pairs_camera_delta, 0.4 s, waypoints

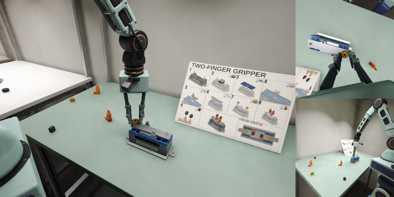R -48 75 602, -2 88 48, -100 2 -7, 26. Base. Camera 460, 1 -88 -47

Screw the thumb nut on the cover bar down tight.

position x=+0 y=+0 z=-1 rotation rx=-0.1 ry=-0.3 rz=-0.2 grip=+15 | base forward=+1 left=+0 turn_left=+0.0
